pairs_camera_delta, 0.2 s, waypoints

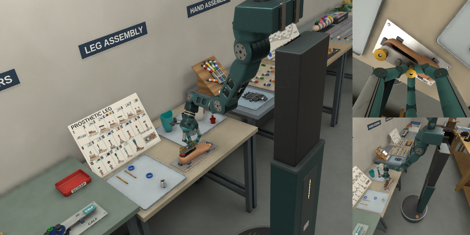R 82 133 1790, 14 86 50, 65 -46 61, 18, tips 0 -17 151, 15 8 151, -15 9 152. Base. Camera 1119, -14 -86 -50

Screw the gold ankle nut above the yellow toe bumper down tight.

position x=+0 y=-1 z=-1 rotation rx=+3.9 ry=+24.8 rz=+14.4 grip=-15 thumb thumb_x=+0 thumb_y=+21 thumb_z=-11 index index_x=-26 index_y=-14 index_z=-18 middle middle_x=+27 middle_y=-16 middle_z=-19 | base forward=+0 left=+0 turn_left=+0.0
